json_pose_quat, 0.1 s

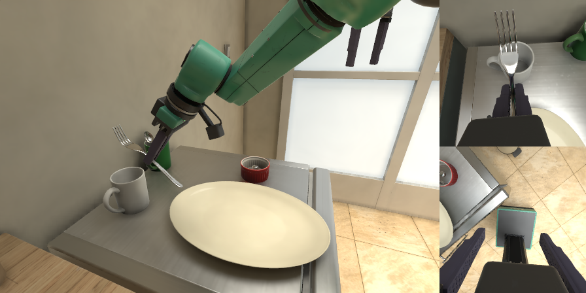R 386 63 330, 0 0 -100, 0 -100 0, 80. L 415 627 161, 38 45 -81, 75 -66 -2, 7. Camera -35 650 375, 84 -34 -42, -39 -92 -3
{"right": {"position": [0.386, 0.063, 0.330], "rotation": [0.001, 1.000, 0.000, -0.001], "gripper": 0.080}, "left": {"position": [0.415, 0.627, 0.161], "rotation": [0.137, -0.868, -0.386, -0.279], "gripper": 0.007}}

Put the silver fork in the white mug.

{"left": {"position": [0.447, 0.659, 0.181], "rotation": [0.164, -0.843, -0.381, -0.343], "gripper": 0.000}}
